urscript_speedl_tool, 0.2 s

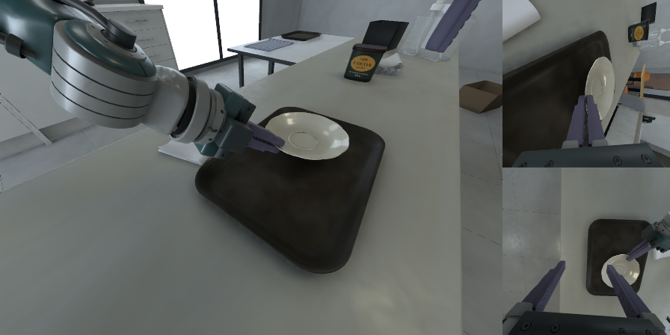R 162 15 109, 0 100 0, -76 0 65, 80. L 43 186 237, 68 61 42, 51 -80 32, 4. Camera 240, 0 72 69, 100 0 0

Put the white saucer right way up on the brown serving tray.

speedl(in_tool([0.000, 0.000, 0.000, 0.00, 0.00, 0.00]), a=5) # right
rq_move(0) # right
speedl(in_tool([-0.017, -0.034, 0.020, 0.03, -0.06, 0.06]), a=5) # left
rq_move(255) # left
